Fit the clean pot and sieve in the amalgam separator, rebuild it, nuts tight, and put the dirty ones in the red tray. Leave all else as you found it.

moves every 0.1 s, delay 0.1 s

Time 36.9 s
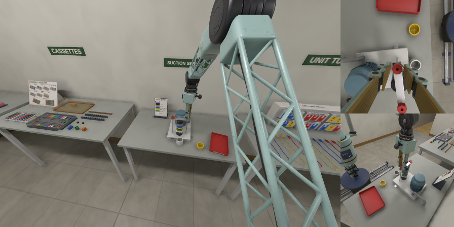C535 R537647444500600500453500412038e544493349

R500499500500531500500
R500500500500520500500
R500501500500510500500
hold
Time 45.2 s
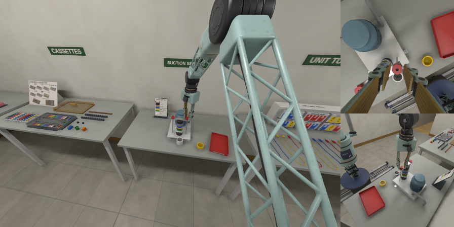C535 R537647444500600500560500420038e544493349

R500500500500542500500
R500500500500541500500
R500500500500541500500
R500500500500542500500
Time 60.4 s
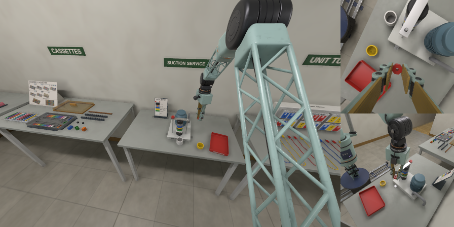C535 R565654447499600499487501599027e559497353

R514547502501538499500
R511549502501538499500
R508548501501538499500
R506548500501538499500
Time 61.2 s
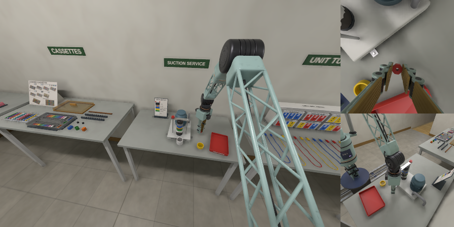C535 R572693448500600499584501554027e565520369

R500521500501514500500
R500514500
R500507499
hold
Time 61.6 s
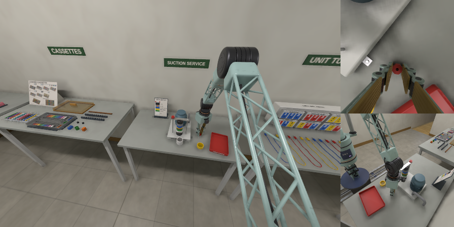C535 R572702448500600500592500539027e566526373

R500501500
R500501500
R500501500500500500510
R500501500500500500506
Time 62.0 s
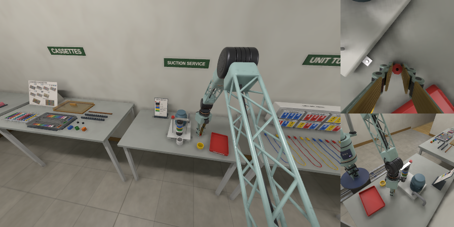C535 R572702448500600500592500539027e566526373

hold
hold
R500497500500501500515
R500487500500505500500
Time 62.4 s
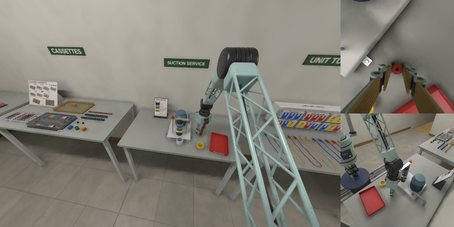C535 R572702448500600500592500539033e566526373

R498474500500511500500
R493460500500522500500
R486451501500532500500
R480447500499538500500
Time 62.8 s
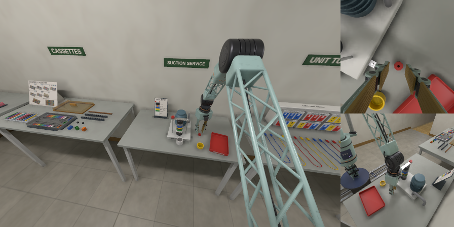C535 R571690448500600501599500516048e565519369

R476447501499539500500
R476448501499539500500
R479446501499539500500
R478446501499539501500
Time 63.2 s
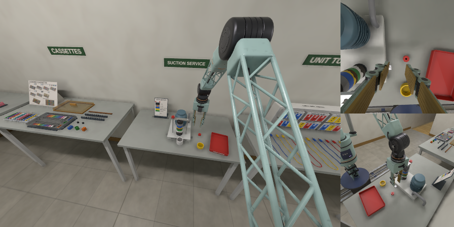C535 R561667448500600501592500460048e558506360

R474449501499539501500
R468456500498537501500
R462463500499536501500
R457473501499535500500
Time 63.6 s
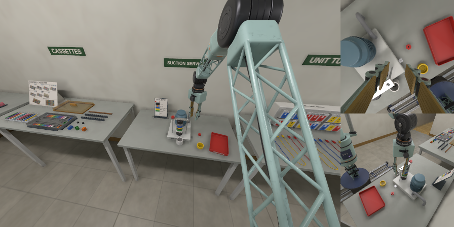C535 R550646448500600501556501417048e552495352

R453479500499535500500
R452486501499535501500
R453491501499535501500
R452495501500535501500
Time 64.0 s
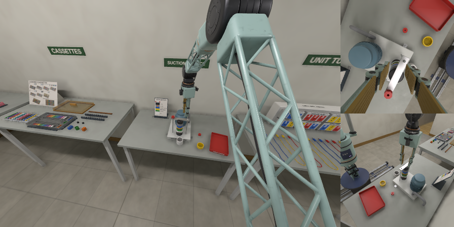C535 R530638449501600500507500400048e541492348

R451499501500535501500
R454502500500533501500
R463504500500527501500
R474506501500520501500
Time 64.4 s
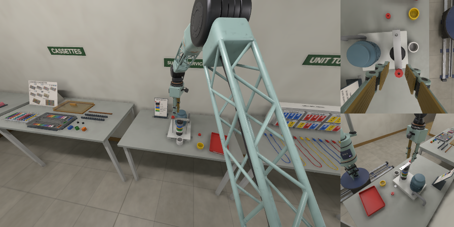C535 R511638449501600500459500409048e531494349

R488504500501511502500
R496502500
R501499499500500501500
hold
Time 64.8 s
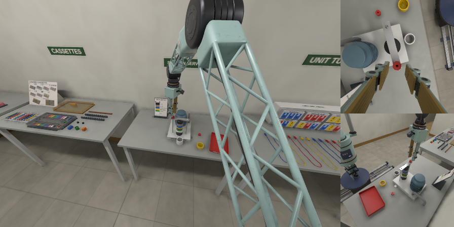C535 R506639449500600500446500416048e527495349

hold
R500510500
R500520501
R500524501
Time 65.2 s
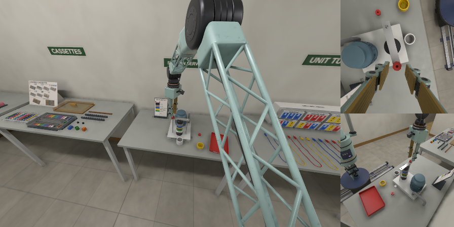C535 R506641449500600500447500415048e527496350

R500517500
R500508500
hold
hold
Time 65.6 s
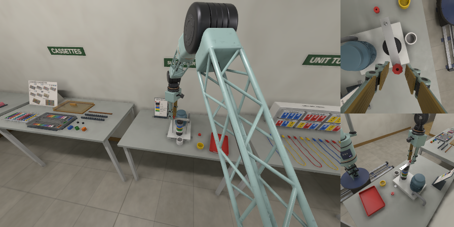C535 R506648449500600500447500415048e527499352

R500499499500500500468
hold
R500500500
hold
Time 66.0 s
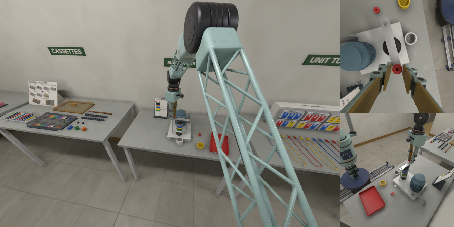C535 R506647449500600500447500415028e527499352

hold
hold
R500501500500497500500
R500500500500483500500
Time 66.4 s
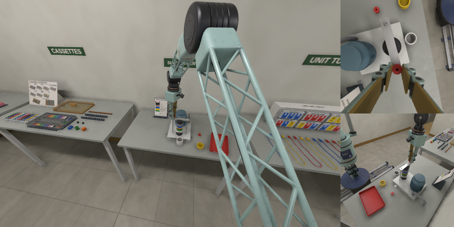C535 R506647449500600500447500415027e527499352

R500500500500467500500
R500500500500459500500
R500500500500458500500
R499500500500459500500
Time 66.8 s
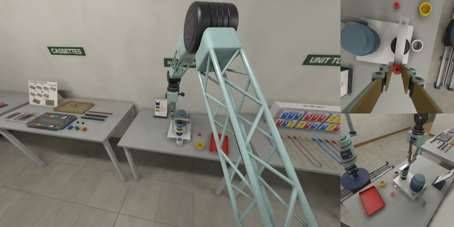C535 R506647449500600500491500400027e527499352

R500500500500459500500
R500500500500458500500
R500500500500458500500
R500500500500459500500
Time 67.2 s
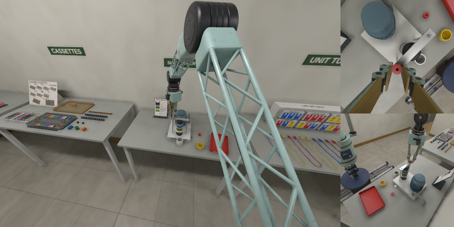C535 R506647449500600500544500410027e526499352

R500500500500459500500
R500500500500458500500
R500500500500458500500
R500500500500458500500
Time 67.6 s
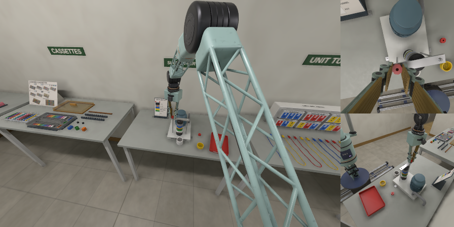C535 R506647449500600500591500459027e527499352

R500500500500459500500
R500500500500459500500
R500500500500458500500
R500500500500458500500
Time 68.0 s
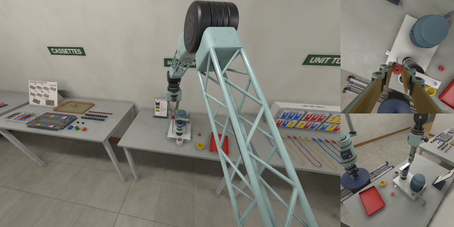C535 R506647449500600500598500518027e527499352

R500500500500459500500
R500500500500459500500
R500500500500458500500
R500500500500458500500
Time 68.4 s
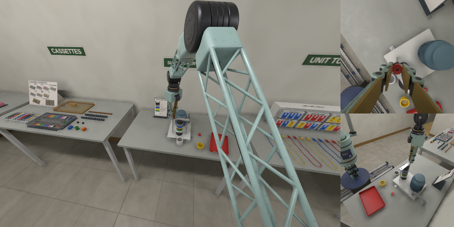C535 R506647449500600500570500572027e527499352

R500500500500459500500
R500500500500459500500
R500500500500458500500
R500500500500458500500
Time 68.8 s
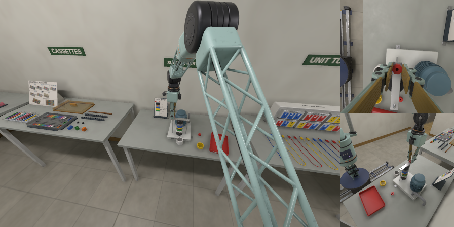C535 R506647449500600500516500599027e527499352

R500500500500459500500
R500500500500459500500
R500500500500458500500
R500500500500458500500
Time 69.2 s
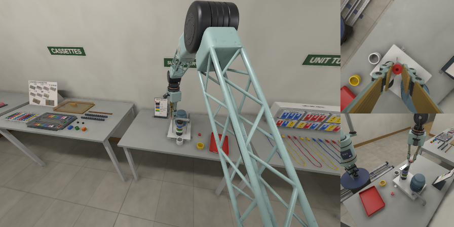C535 R506647449500600500463500593027e527499352

R500500500500460500500
R500500500500470500500
R500500500500481500511
hold
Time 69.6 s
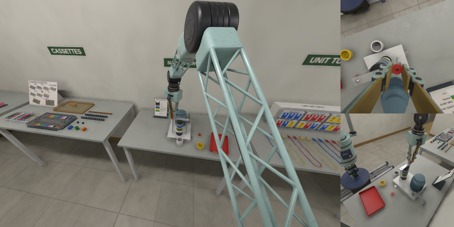C535 R506647449500600500420500560027e527499352

R500501501500498500500
hold
R500500500
hold
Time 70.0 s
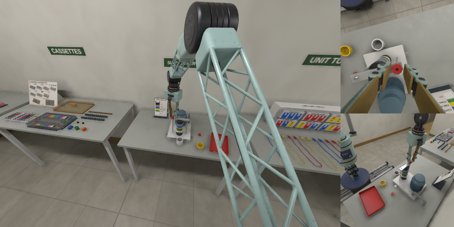C535 R506647449500600500415500553038e527499352

hold
hold
R500500500500517500500
R500500500500534500500
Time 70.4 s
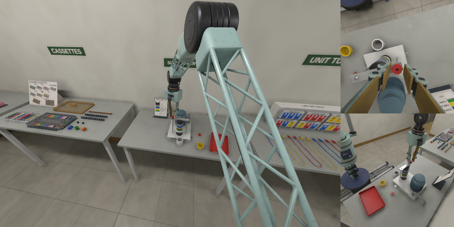C535 R506647449500600500417500555038e527499352

R500500500500541500500
R500500500500542500500
R500500500500542500500
R500500500500542500500
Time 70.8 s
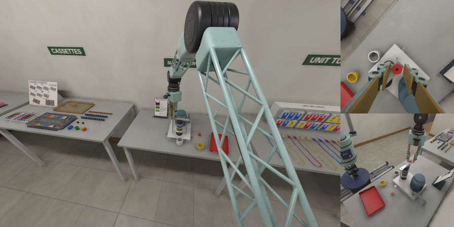C535 R506647449500600500463500593038e527499352

R500500500500541500500
R500500500500541500500
R500500500500541500500
R500500500500542500500
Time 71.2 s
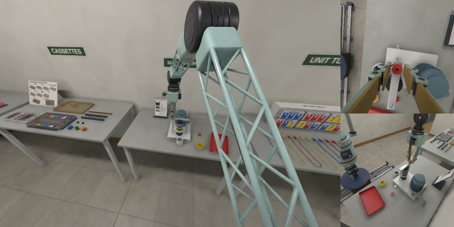C535 R506647449500600500523500597038e527499352

R500500500500542500500
R500500500499541500500
R500500500499541500500
R500501500500542500500
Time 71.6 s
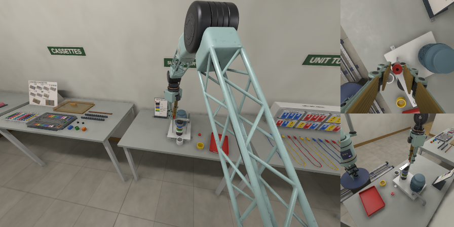C535 R506647449500600500575500566038e527499352

R500500500500542500500
R500500500500541500500
R500500500500541500500
R500500500500541500500
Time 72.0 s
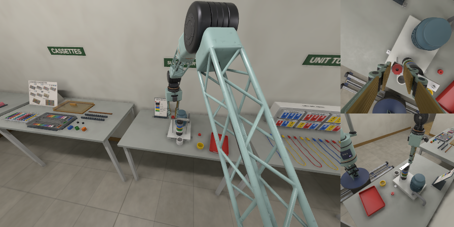C535 R506647449500600500598500518038e527499352

R500500500500542500500
R500500500500542500500
R500500500500541500500
R500500500500541500500
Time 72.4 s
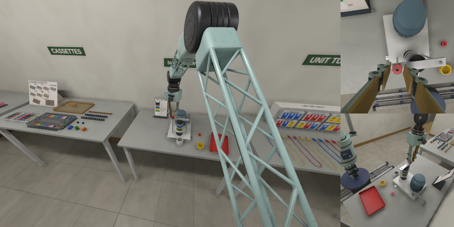C535 R506647449500600500587500451038e527499352

R500500500500542500500
R500500500500542500500
R500500500500541500500
R500500500500541500500
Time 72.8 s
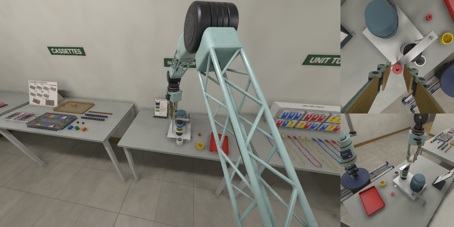C535 R506647449500600500543500410038e527499352

R500500500500542500500
R500500500500542500500
R500500500500541500500
R500500500500539500500
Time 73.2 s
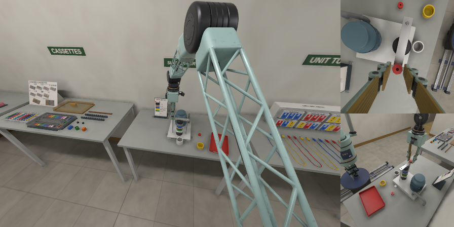C535 R506647449500600500483500401038e527499352

R500500500500530500500
R500500500500519500500
R500500500500508500500
R500500500500502500500
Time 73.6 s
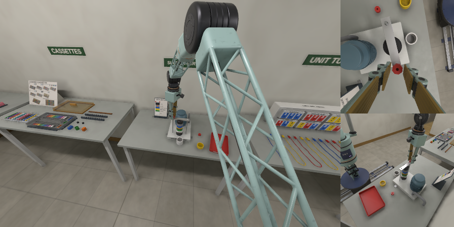C535 R506647449500600500447500415038e527499352

hold
R500500500500500500478
hold
hold
hold
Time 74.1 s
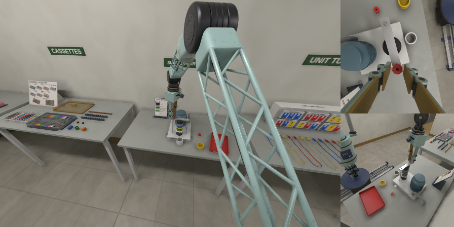C535 R506647449500600500446500416038e527499352

hold
hold
R500500500500491500500
R500500500500474500500
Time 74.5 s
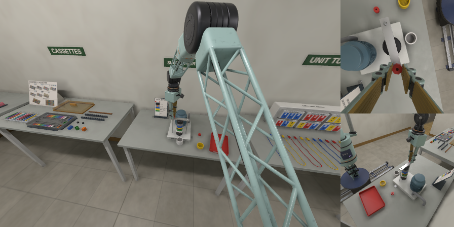C535 R506647449500600500447500416027e527499352

R500500500500462500500
R500500500500459500500
R500500500500459500500
R500500500500459500500
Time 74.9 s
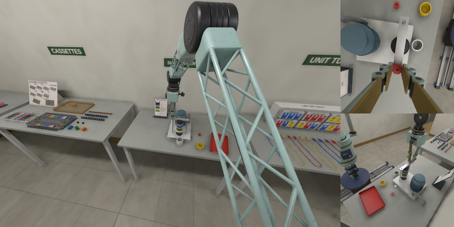C535 R506647449500600500491500400027e527499352

R500500500500458500500
R500500500500458500500
R500500500500458500500
R500500500500459500500
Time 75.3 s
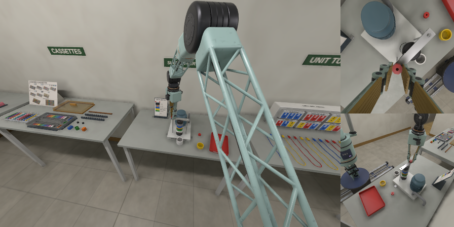C535 R506647449500600500550500414027e526499352

R500500500500459500500
R500500500500458500500
R500500500500458500500
R500500500500459500500
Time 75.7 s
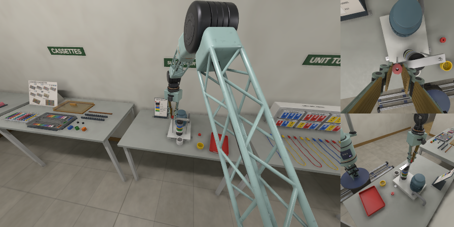C535 R506647449500600500591500458027e527499352

R500500500500459500500
R500500500500458500500
R500500500500458500500
R500500500500459500500
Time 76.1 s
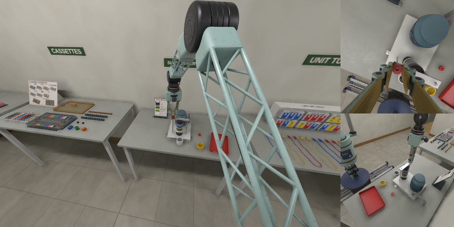C535 R506647449500600500598500518027e527499352

R500500500500459500500
R500500500500458500500
R500500500500458500500
R500500500500458500500
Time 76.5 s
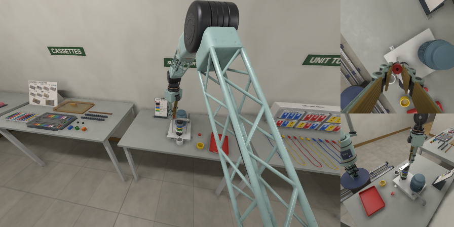C535 R506647449500600500570500572027e527499352

R500500500500459500500
R500500500500459500500
R500500500500458500500
R500500500500458500500
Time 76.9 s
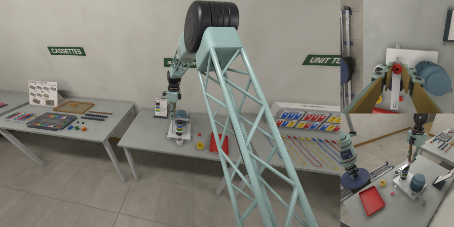C535 R506647449500600500523500597027e527499352

R500500500500459500500
R500500500500459500500
R500500500500458500500
R500500500500458500500
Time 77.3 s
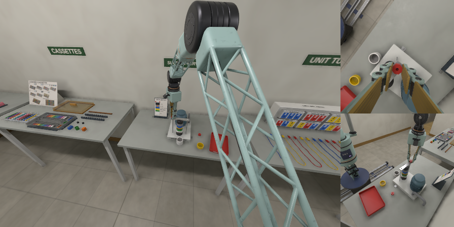C535 R506647449500600500456500590027e527499352

R500500500500465500500
R500500500500476500500
R500500500500487500511
R500500500500495500500
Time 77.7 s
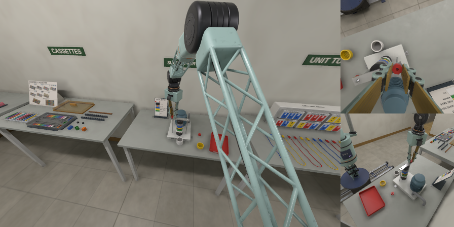C535 R506647449500600500418500557027e527499352

hold
R500500500500500500500
hold
hold
